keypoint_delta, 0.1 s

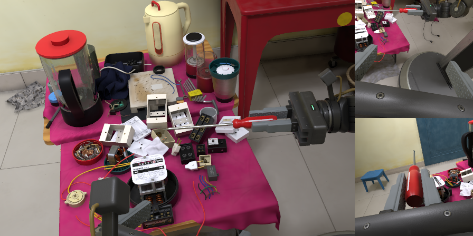R 111 538 588, -100 0 -2, -2 0 100, 23. L -19 380 250, 39 49 78, 91 -5 -42, 110. Camera 808, -6 66 75, 100 9 0

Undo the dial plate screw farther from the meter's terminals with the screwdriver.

R500499500500500523500500477 L500499500
